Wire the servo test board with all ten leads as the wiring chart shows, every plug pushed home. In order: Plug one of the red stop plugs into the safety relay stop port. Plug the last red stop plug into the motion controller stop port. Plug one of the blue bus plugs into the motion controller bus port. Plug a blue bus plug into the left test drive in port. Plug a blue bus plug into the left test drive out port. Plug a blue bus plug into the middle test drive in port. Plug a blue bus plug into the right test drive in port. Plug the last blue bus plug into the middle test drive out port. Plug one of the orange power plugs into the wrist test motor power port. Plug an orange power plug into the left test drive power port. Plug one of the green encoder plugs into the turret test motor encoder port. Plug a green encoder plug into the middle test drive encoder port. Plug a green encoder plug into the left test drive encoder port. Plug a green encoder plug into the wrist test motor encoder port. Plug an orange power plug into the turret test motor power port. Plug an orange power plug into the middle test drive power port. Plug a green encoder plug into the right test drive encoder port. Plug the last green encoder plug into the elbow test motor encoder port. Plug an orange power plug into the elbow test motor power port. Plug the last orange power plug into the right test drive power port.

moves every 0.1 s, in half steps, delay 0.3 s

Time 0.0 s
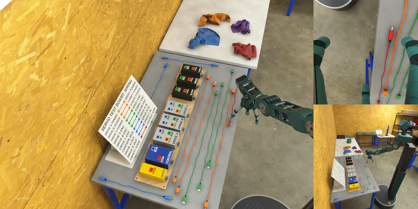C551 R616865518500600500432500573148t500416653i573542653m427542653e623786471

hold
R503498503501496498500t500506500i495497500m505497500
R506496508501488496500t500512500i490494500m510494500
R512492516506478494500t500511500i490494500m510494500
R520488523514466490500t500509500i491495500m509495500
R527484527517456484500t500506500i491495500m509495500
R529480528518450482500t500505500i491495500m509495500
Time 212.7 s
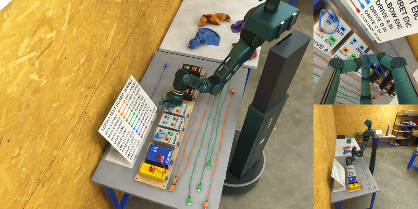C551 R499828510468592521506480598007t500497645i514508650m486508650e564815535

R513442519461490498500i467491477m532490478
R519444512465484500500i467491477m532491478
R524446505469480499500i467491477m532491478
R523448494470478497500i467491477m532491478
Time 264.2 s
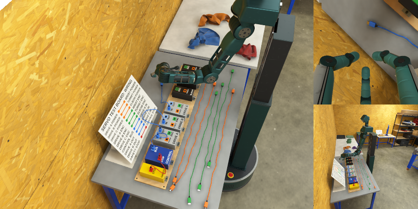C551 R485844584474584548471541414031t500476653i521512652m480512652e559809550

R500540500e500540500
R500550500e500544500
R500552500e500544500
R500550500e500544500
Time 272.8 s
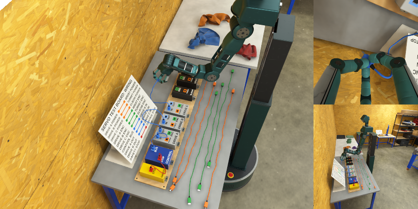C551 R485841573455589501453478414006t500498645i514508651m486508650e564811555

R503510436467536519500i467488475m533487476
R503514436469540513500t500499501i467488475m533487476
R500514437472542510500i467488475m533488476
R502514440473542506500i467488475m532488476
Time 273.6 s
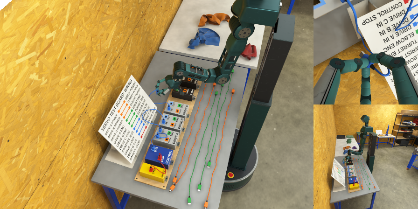C551 R486843546427569496436430468007t500498645i514508651m486508650e577815552

R501516442483542493500i468488476m532488477
R507518444488540492500i468488476m532488476
R518524453492532493500i468488476m532488476
R528530463493522496500i468488476m532488476
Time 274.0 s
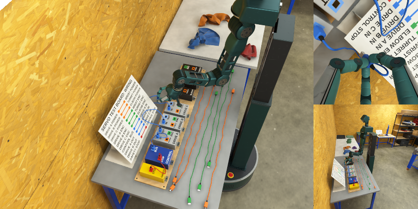C551 R486846533428569509430428500007t500497645i513508650m486508650e574814548

R535532475497510497500i468488476m532488476
R536532484i468489476m532488477
R533532489500500500500i468489476m532488477
R523526492i468488476m532488477
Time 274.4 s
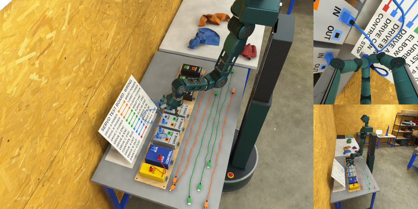C551 R490851523435573521430432522007t500497645i513508651m486508650e572813544

R514518496498500499500i467488476m532488477
R507512498t500499501i467489476m532488477
Ri468489476m532489477
Ri468489476m532489477
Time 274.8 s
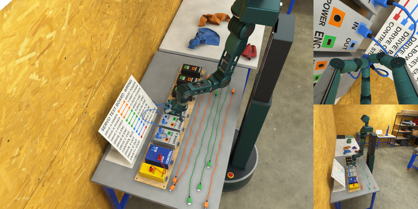C551 R496857521436574522430432523007t500497645i513508650m486508650e577814545

Ri468489476m532489476
Ri468489476m532489476
Ri468489476m532489477
R500504500i468489476m532489477
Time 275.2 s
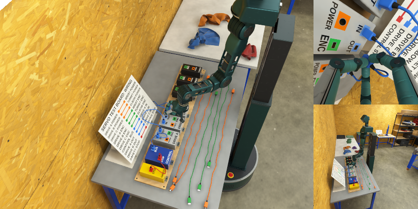C551 R497859520436574521430433524007t500497646i513508650m486508650e578815546

R500508500501498498500i468489476m532489477
R500512500i468489476m532489477
R501516498501498498500i468489476m532489477
R501518498i468489476m532489477
R500516500500498500500i468489476m532489477
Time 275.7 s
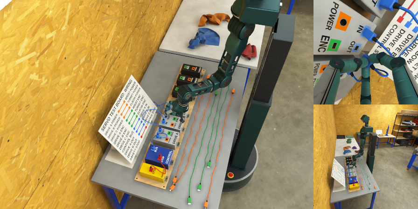C551 R497860520436574521429433523007t500497646i513508650m486508650e578815546

R500514500500498500500i468489476m532489477
R502512501i468489476m532489477
R500508500i468489476m532489477
Ri467489476m532489477
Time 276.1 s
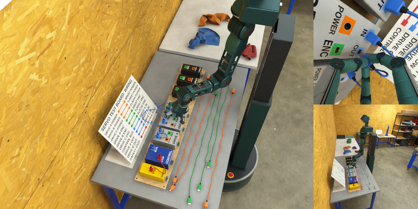C551 R497863520437575520429434522007t500497646i513508650m486508650e578815546

R500502500i467489476m532489477
Ri467489476m532489477
Ri467489476m532489477
Ri467489476m532489477
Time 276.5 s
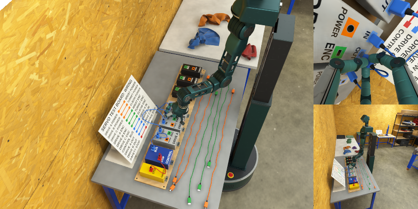C551 R497865520437575520428434522007t500497646i513508650m486508650e578815546

Ri467489476m532489477
R500502500t500506497i460484465m540484466
R500506500498500499500t500509494i458482460m542482461
R499508502t500509494i458482459m542482460
R498514501498498501500t500509494i458482459m542482460
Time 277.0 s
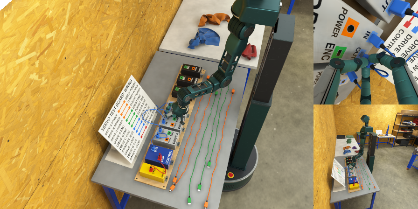C551 R497865520437575520428434522007t500497646i513508650m486508650e578815546

R498518501i458482460m541483462
R496520501500500500500i458482460m541483462
R496524501t500508495i458482459m542482461
R496524501i458482459m542482461
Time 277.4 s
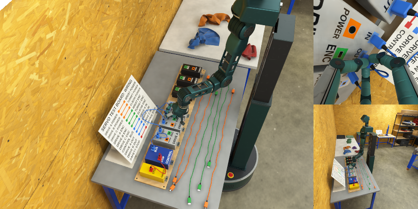C551 R497866520436574518429433522006t500498645i513508650m486508650e579815546

R493520502i458482460m541483463
Rt500516487i463479466m537479467
hold
hold
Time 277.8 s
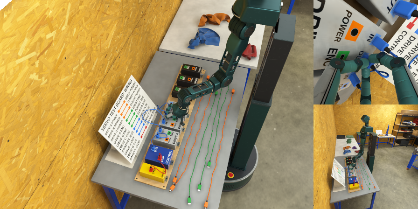C551 R497868520435574519430433523006t500498645i513508650m486508650e579815546

hold
R498508501t500510493i473485480m527485481
R500500500t500502499i493496497m507496497
R498500499t500498501i501500500m499500500
R498500499t500497501
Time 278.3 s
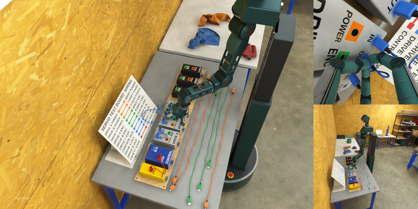C551 R497868520435574519430433522005t500500643i513508650m486508650e579815546

Rt500496501i501500499m499500499
Rt500496501i501501500m499501500
R500494500t500496501i503501500m497501500
R504488499
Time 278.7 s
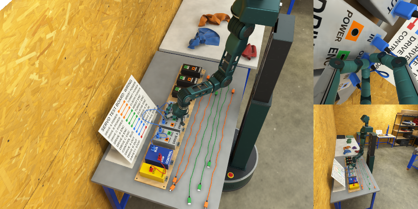C551 R498868520436575519429434522009t500498643i515509651m484510651e579815547

R512478495
R518468495t500491505i501501501m499501501
R520466496t500487506i502501501
R518468495t500487506i502501501m499501501
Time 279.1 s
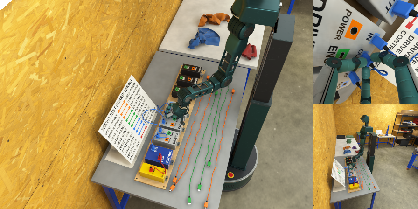C551 R498866520436575519429434522016t500494644i518510651m481511651e579815547

R514474496t500491503i502501501m499501501
R507482496t500494502
R502492499
hold
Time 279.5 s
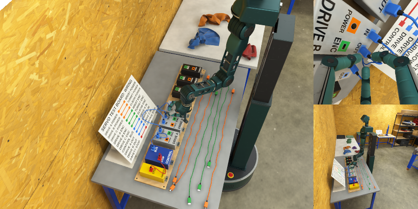C551 R502859519436575518429433522027t500481651i520511652m480512652e581815547

hold
R503492497496506499500t500501500i497498499m502499499
R507482492490512499500t500509497i489493495m511494495
R508472486484522497500t500503499i496498499m504498499
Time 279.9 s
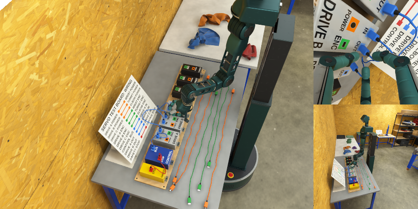C551 R503858519436575519429434522031t500476652i520512652m479512652e581815547

R508464486478532495500t500509496i489494495m511494495
R504462487473540494500t500496502i506503503m495503503
R499466491469546491500
R492474498469548491500
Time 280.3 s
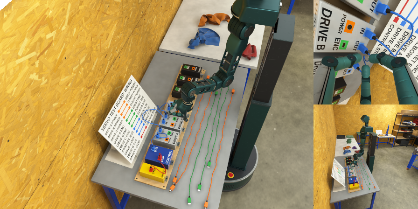C551 R504853517440577520431437536018t500482650i514508650m485508650e581815547

R489480503472548489500
R486488506472548487500
R483492507473548486500
R482494511475550486500
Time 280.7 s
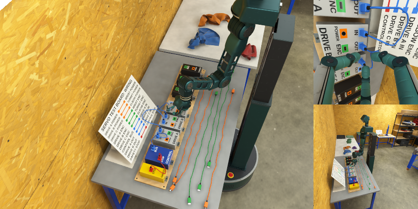C551 R504847515452585521446453569027t500478652i519511652m481511652e577814545

R482496511476550484500
R480500511476548484500
R479502513478548483500
R479502514479548481500
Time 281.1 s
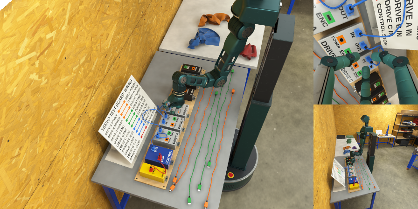C551 R501845517469593518472473592028t500478652i519511652m481511652e571813545

R479504513479548481500
R482506511480546483500
R486506512484538485500
R491506510489528488500
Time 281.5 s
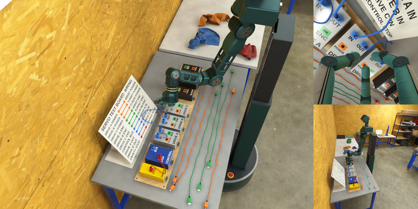C551 R497846519488599510504491599028t500478652i519511652m481511652e565812547

R494504505494518494500
R498502501497508497500
hold
hold
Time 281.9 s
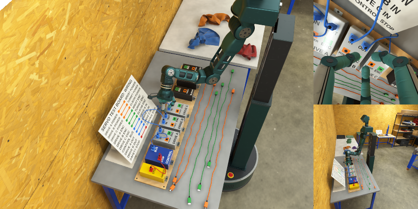C551 R495847521500600501529499596028t500478652i519511652m481511652e562811549

R500508500
R500516500
R500528500
R500536500
